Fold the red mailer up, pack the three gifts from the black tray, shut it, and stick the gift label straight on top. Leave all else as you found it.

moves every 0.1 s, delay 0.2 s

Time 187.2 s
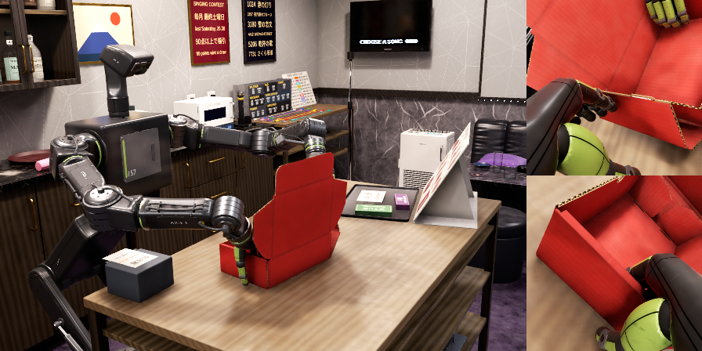C515 R483646559500600500553499585026t515526625i521568625m504567625r487568621l472570609e401597551 L528618626500599489495511599071t516491627i520407627m504404626r488404621l473407608e493594717

L494506484490516500500t500498499i500501499r500502500l499498499
L495508484490516501500m500502499
L495511484490515502500t500497499i500503499m500503499r500502500l500498499
Ri501504501 L496511484490513503500t499510499i501499499m500502500
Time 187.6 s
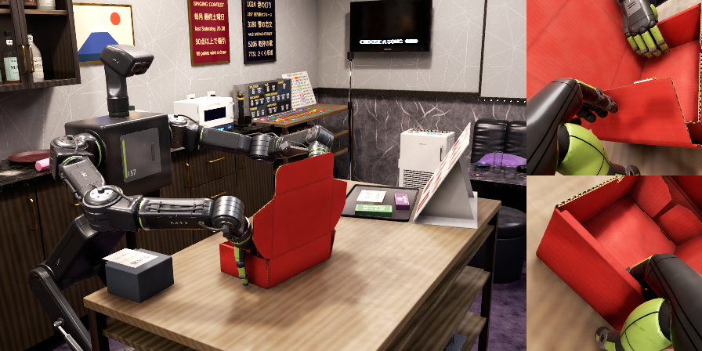C515 R483646559500600500553499585026t515526625i521568625m504567625r487568621l472570609e401597551 L525620618495597475519525595067t516489626i520408627m504406626r488406621l473408608e493597712

L497511486491512503500t499509499i501499499m500502500r500503500l500499500
Ri501503501 L497509488493509502500i501500498r500502500
L496506490495506501500t500500499i500500499m500502500r500503500l499500500
L495504490498504500500t500497500i500499500r500503500
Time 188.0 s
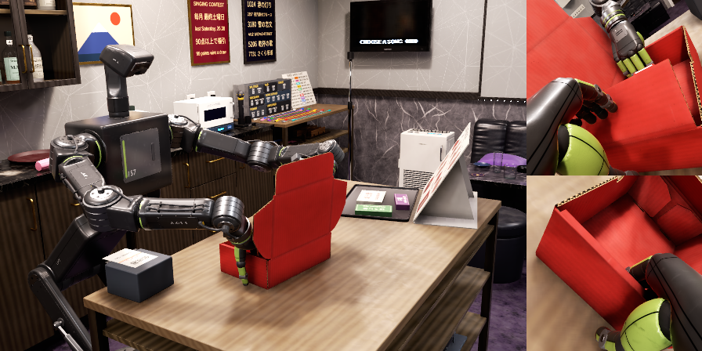C515 R484646559501600500553499585026t515526625i521568625m504567625r487568621l472570609e401597551 L523625612485592463535540585072t515496625i521409626m504409625r488408621l473409608e491602701

L494504490500503500500t501491500i500502501m500504500r500505500l500503501
Ri500504501 L494503490500502500500t501487500i500506501m500505500l500503501
L495503490500502500500t501486500i500507501m500505500r500505500l500505500
Ri499503501 L495503491501502499500t500489500i500506500m500505500l500503500
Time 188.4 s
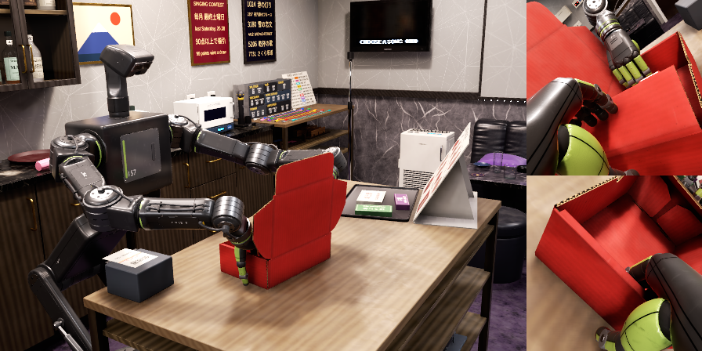C515 R484646559501600500553499585026t515526625i521567625m504567625r487568621l472570609e401597551 L521627607481590461540543581061t516489624i521413626m504413625r488413621l473411609e490602694

L495504492502502499500t499505500i500501499r500503500l499500499
L496505493505501498500t499507500i500500499l500501500
L497508493508500496500t499504500i500501500m500502500r500502500l500503500
Ri500505501 L499509495511500494500t500496500i500502500m499500500r500506500l500507500
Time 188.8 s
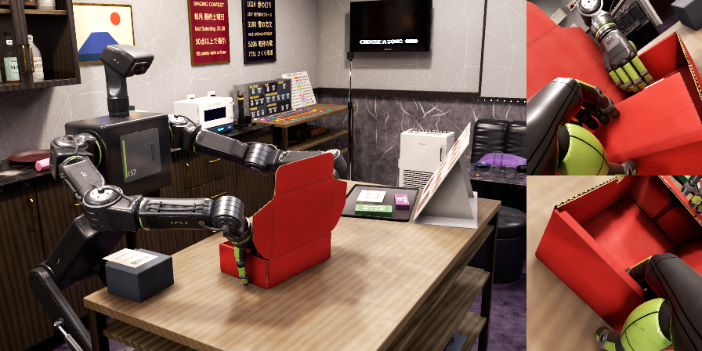C515 R483646559500600500553499585026t515526625i521566625m504567625r487568621l472570609e401597551 L520628604481591463542542581053t515486624i521418625m504417625r488416621l472414609e489601691

L500511496514500494500t501490499i500504500m500501500l500506500
L500511497513500494500
L499509498510500495500t501491499i500503500
L499506499506500497500
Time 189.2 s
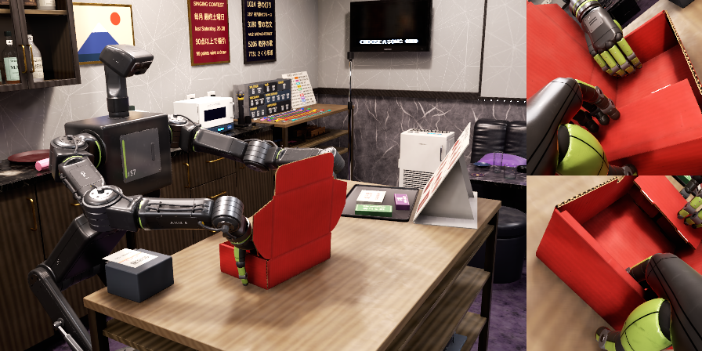C515 R483646559501600500553499585026t515526625i521567625m504567625r487568621l472570609e401597551 L520632603489597479545524586052t515487624i521421625m504418625r488422621l472420609e489598686

Ri501504501
L498502499
hold
Lt501496500i500499500
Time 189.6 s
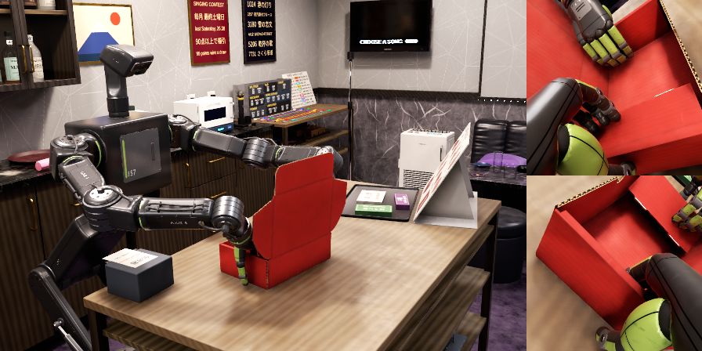C515 R483646559501600500553499585026t515526625i521567625m504567625r487568621l472570609e401597551 L521634603493599486546515587048t515484624i521423625m504419625r488422621l472421609e488596683

Ri500505501 Lt500497500
L499505499502499500500t501495500
L499509500504499499500
L499511501504500498500t501492500i500503500m500502500l500503500
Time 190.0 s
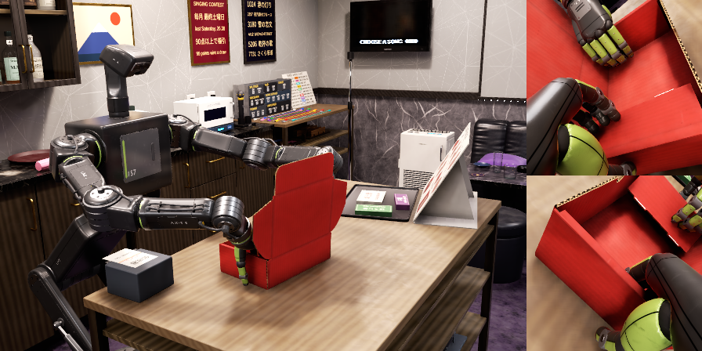C515 R484646559501600500553499585026t515526625i521567625m504567625r487568621l472570609e401597551 L521635603494599486546515587049t515485624i521422625m504419625r488422621l472421609e488596683

L500511501504500498500
L500510501503500499500t501492499i500503500m500503500
L500508502503500499500t501491499i500504500m500503500l500502500
L500508502503500499500t501490499m500504500
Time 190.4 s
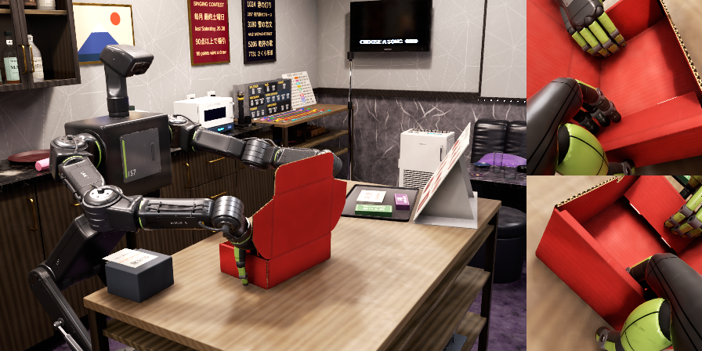C515 R483646559501600500553499585026t515526625i521567625m504567625r487568621l472570609e401597551 L521639603497600492546508588044t515481624i521424625m504421625r488422621l472423609e488596682

L500508502502500499500t501490499i500504500l500502500
L500507502502500499500t501489498i500505499m500504500r500502500l500503500
L500506502t501488498i500505499m500504500r500503500
L500505502502499500500t502488498i500506499m500505500r500503500
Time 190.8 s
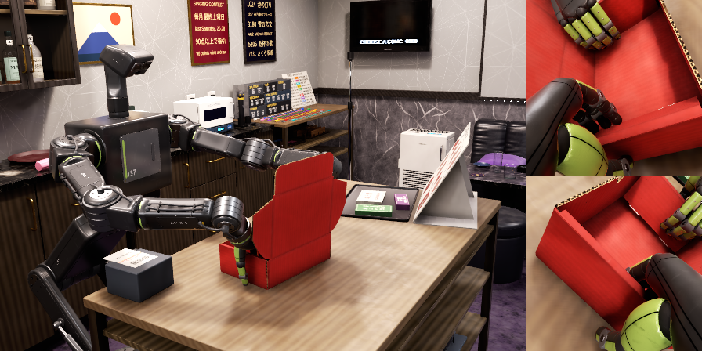C515 R483646559501600500553499585026t515526625i521567625m504567625r487568621l472570609e401597551 L522641604499600496547504588036t514477624i521428625m505424625r488422621l472425609e487596680

L499505502t502487497i500505499m500504499r500504500
L499505501501500500500t502487497i500505499m500504499r500504500l500503500
L499504501t502486497i500505499m500505499r500502500
L499504502501500500500t502486496i500505499r500502500
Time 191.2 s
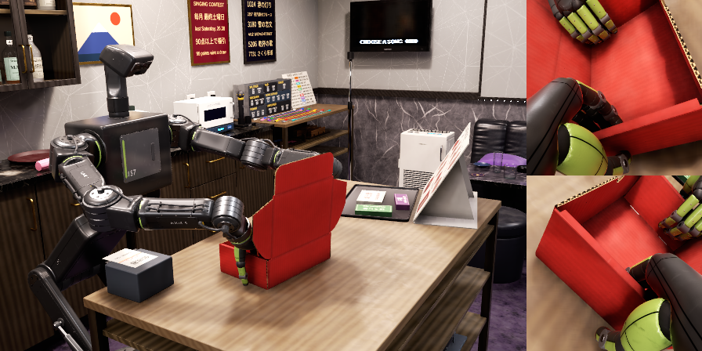C515 R483646559501600500553499585026t515526625i521567625m504567625r487568621l472570609e401597551 L523643605500600498546502589026t515472623i521433624m504428624r488425621l472426609e487596680

L500505502t502484496i500506499r500502500l501503500
L500506502t502483496i500507499m500505499r500503500
L500506503t502482495
L501507503501499500500t502481494i500508498m500507498l500503500
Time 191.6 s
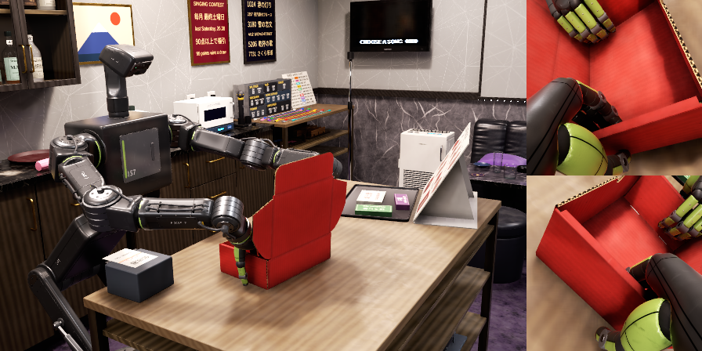C515 R483646559501600500553499585026t515526625i521568626m504567625r487568621l472570609e401597551 L523643605500600499547501588024t515471623i521434624m505429625r488426622l472427609e487596679

L501507503t503479493i500509497r500504499
L501507503t503479493i500510497m500508498
Ri500503501 L501507503501499501500
Lt503477492l500504500
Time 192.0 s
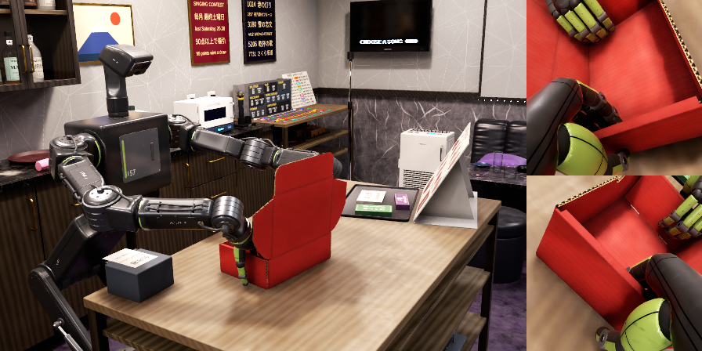C515 R483646559501600500553499585026t515526625i521568626m504567625r487568621l472570609e401597551 L523643605501600499547501588022t515470623i521435624m505430624r488427621l472428609e487595679

hold
Lt503475491i499511497m500508498r500504499
Ri500503500 L500506503
L500504503t503473490i499512497m500509498l500504500
L501503503t504472489i500513496
R499504501t500503500i500501501m500498500r500498500l500498500 L501501503
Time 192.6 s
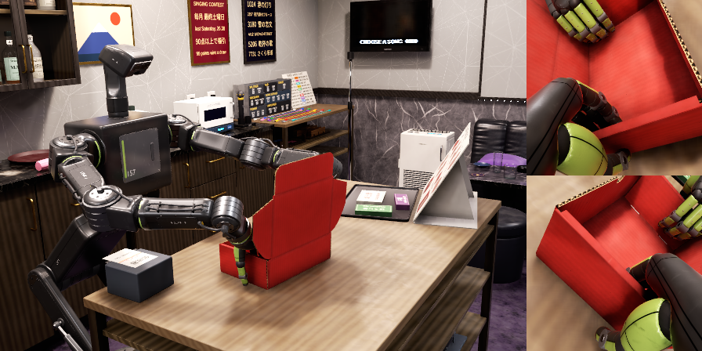C515 R483646559501600501553499585026t515526625i521568626m504567625r487568621l472570609e401597551 L523643605501600499547501588022t515470623i521435624m504430625r488427621l472428609e487595679

R499502501499503500500t500506499i500499500m500499500r500497500l500497500 Lt504471488i500514496m500510497r500505499
R499500501499507500500t501516496i500494499m500496499 Lt504469486i499516495m500512496
R499498502499509500500t502525492i500488497m500493498 L500501503
R499496502500509500500t502521492
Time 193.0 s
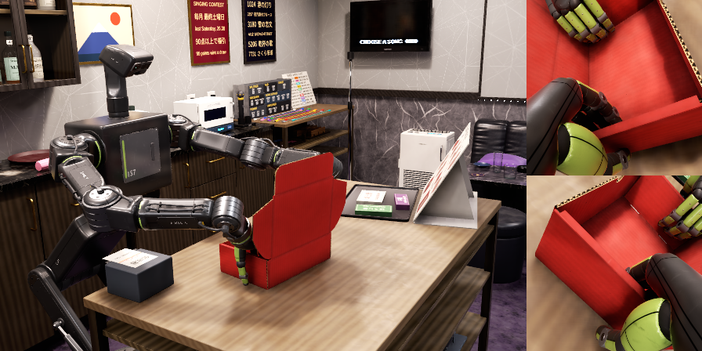C515 R483646559501600500554499584023t515529624i521567625m504566625r488566621l472568609e400597551 L523643605500600499547500588021t515469623i521435624m504430625r488427621l472428609e487595679

R499495503500506500500t499490502i500502501m500502501r500498500l500497500 Lt503469487l500505499
R500496503500503500500t499486504i500504502r500500501l500500501
Rt499485504i500505502m500504502r500501500l500501500 Lr501504500
Rt500496502i500500501m500499501r500498500l500497500 Lt502471487i500516495m500510497l500504500
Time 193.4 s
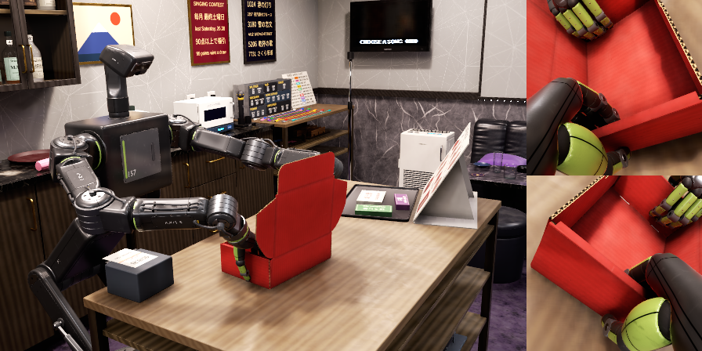C515 R483645559500600500564500577010t515537622i521562625m504562624r488564621l472566609e397597548 L524643605501600500547500588016t516467623i521438624m504434624r487430621l472431609e487595680

Rt500507500i500494500m500495500r500494500l500494500
Rt501510499i500492499m500494499r500495500l500495500 Lt500473487i499516494m500510497r500503500l501504500
Rt501505499i500492500m500494500r500495500l500494500 Lt500477489i499515494r500503500l501505499
Ri500493500m500495500r500494500l500494500
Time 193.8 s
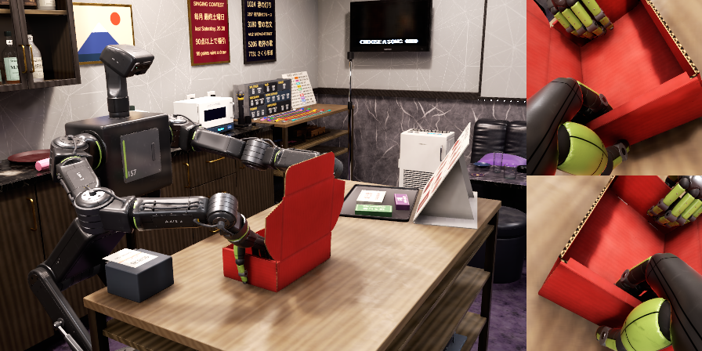C515 R484645560500600500564500577020t514528625i521563626m504563626r487562622l472563609e397597548 L524643605500600500547500588004t517459621i521441624m504438623r488433621l472433609e487595680

Ri500494500m500495500l500494500 Lm501508498r500503499
Ri500494499m500494500r500494500l500495500
Rm500495500r500496500
Rt501515496i499494498m500498499r500494500l500495500
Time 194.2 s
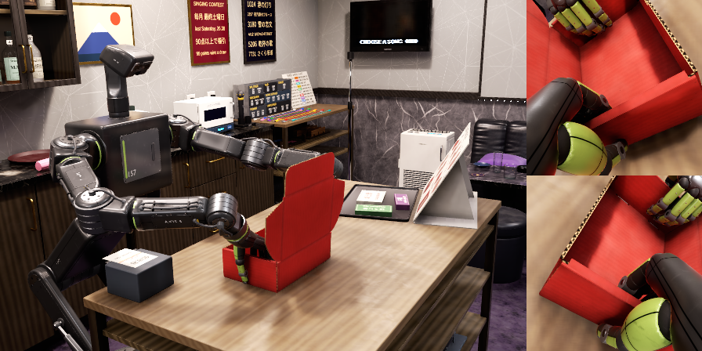C515 R483645559500600500564500577010t515530625i521554626m504556625r487555622l472556610e397597548 L523643605500600500547500588004t516459622i521441624m504438624r488435621l472435609e487595680

Rt503529489i499488494m501497496r501496498 Lt500476488i499515494m500508496r500502500l502504500
Rt505541481i498482491m501494495r501494497
Rt506540480r501493497l502497499
Rt505540480m500493497r501494497l502496498
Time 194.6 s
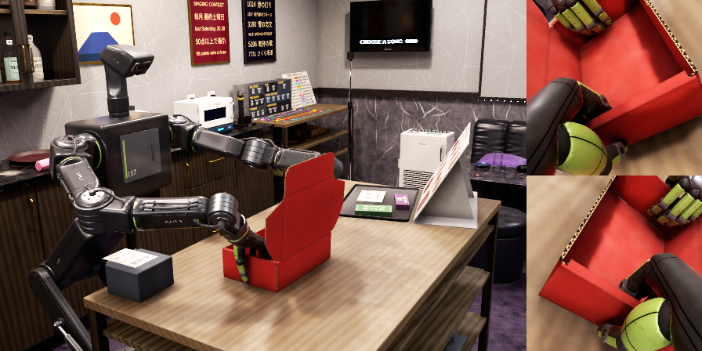C515 R483645559500600500564500577005t514531625i521550625m504552625r487552623l472552610e397597548 L523643605500600500547500588004t516460622i521442624m504439624r488436621l472435609e487595680

Rt505539481i498482491 Lt500475488m501509496r500503499l502505499
Rr501493497
Rr501494497
R501498508 L500500508
R503498518e503497501 L503499518
R505499529 L505499529e508503527
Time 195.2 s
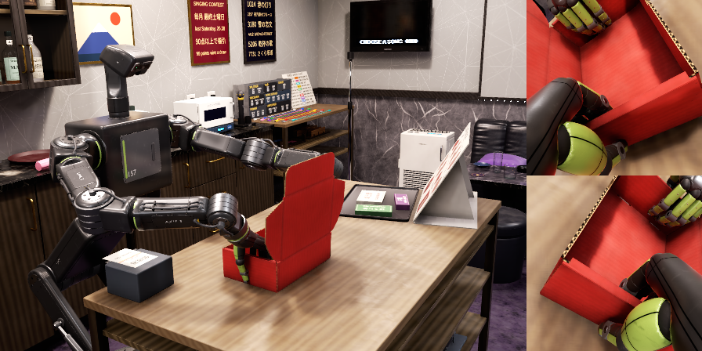C515 R483645559500600500563500577004t514532625i520550625m504552624r487552622l472552610e397597548 L523643605500600500547500588004t516460622i522442624m504439624r488436621l473435609e487595680

R507498536 L507500536
R507498539 L508499539t499475489r500503499
R507499539t506539481m501495497 L507499539500500500500
R507499538500502499500 L507500538
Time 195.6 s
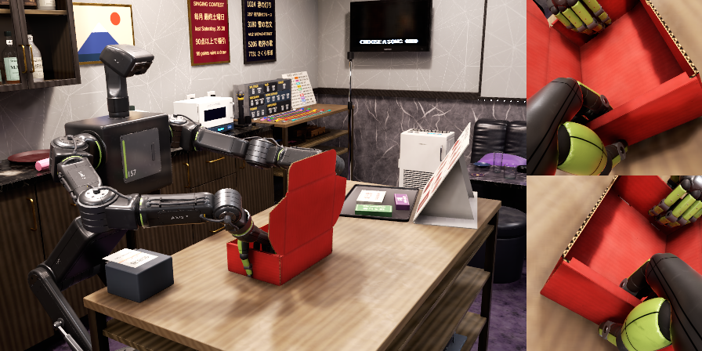C515 R486645570500600500563500577004t514532625i520550625m504552624r487552622l472552610e399597549 L526643616500600500547500588004t516460622i522442624m504439624r488436621l473436609e490597691

R507499539 L507500538
R507499539 L508500539
R507499538e514498511 L507500539
R507498538 L507500538
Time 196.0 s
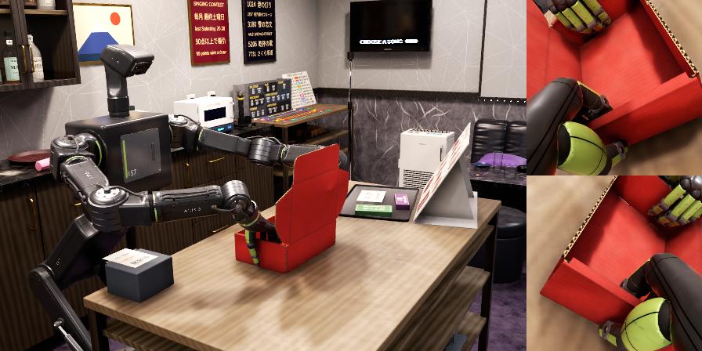C515 R490645587500600500564500577004t514532625i520550625m505552624r487552622l472552610e404598553 L530643633501600500547500588004t516460623i522442624m504439624r488436621l473436609e492599704

R507498538 L508500538500500500500e499497522
R506499535500502500500 L507500535
R505499530 L505500530
R504500521 L503501521
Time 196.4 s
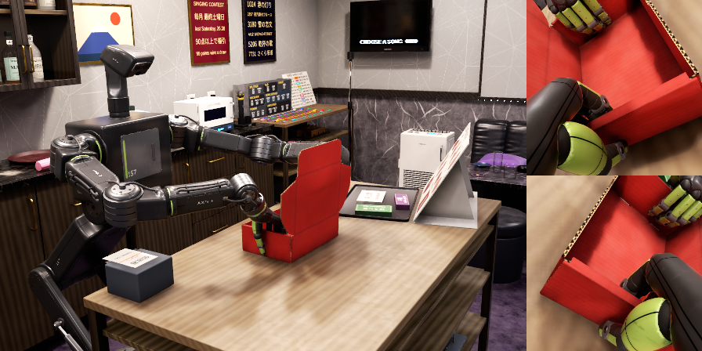C515 R494645604500600500564500577004t514532625i520550625m505552624r487552622l472552610e411597558 L535643649500600500548500588004t516460623i522442624m505439624r488436621l473436609e492599716

R502502512t505536484i500484492m500495498 L502503512
R500502505t502517495i500493497m500498499r500497499l501498499 L500503505t498476488i498514495m500509496r501504499
Rt500499500i500501500m500501500r500501500l500501500
Rt500498500i501503500m500503500r500503500l500502500
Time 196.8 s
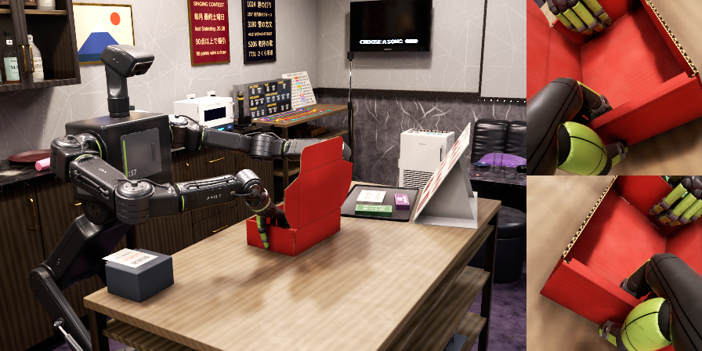C515 R497645614500600500565501576004t514532625i519550625m505552624r487552622l472552610e415597563 L537643659500600500548500588004t516460623i522442624m505439624r488436621l473435609e492598721

Rt500496499i500505500m500505500r500504500l500504500
Rt501490499i500515501m500514501r500517500l499519500
Ri500516500m500513501r500515500l500516500
Rt501497500i501512500l501511499
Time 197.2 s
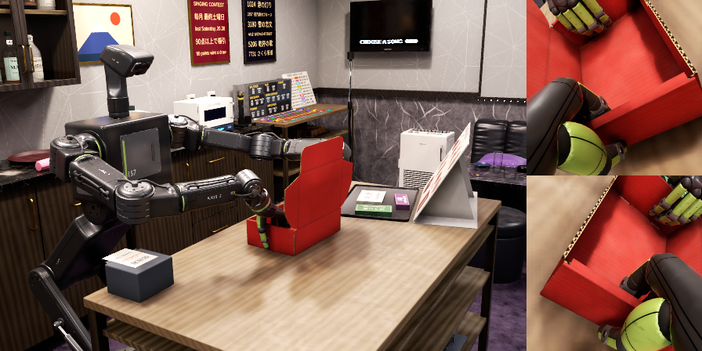C515 R497645614500600500565500576010t514529625i520553625m505554624r487555622l472554610e415598563 L537643659500600500548500588004t515460622i520442624m504439624r488437621l472435609e492599721

Rt500502500i501507500l502504499
Ri501502500m499502500
Rt500502500
Rr500499500 L499504500t498477489m501510495l503505499
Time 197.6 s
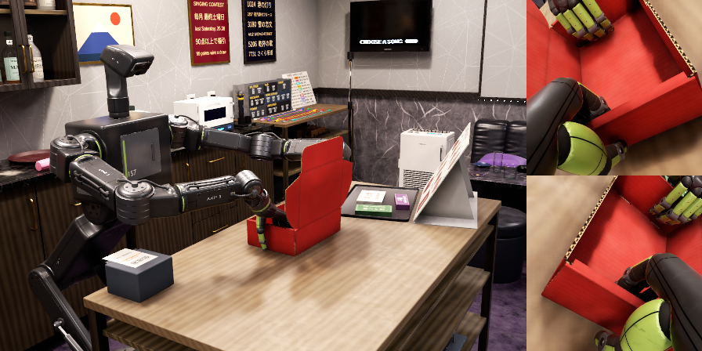C515 R497646614500600500565500576030t515523624i521569625m505567625r487569622l472570609e415598563 L537643659500600500548500588004t515460622i520442624m504439624r488437621l472436609e492599721

L499506500
Rt500501500
hold
hold
hold
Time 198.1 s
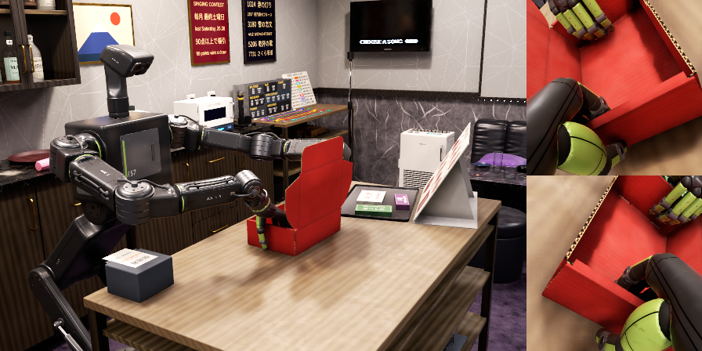C515 R497646614500600500565500576029t515525624i521569625m504568625r487569622l473571609e415598563 L537643659500600500548500588004t515460622i520442624m505440623r488437621l473436609e492599721

hold
R500499500
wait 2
R500490500t500499500m500501500r500501500l500501500
R499480500 Lt498477490l501504499
R498472501
R496468502
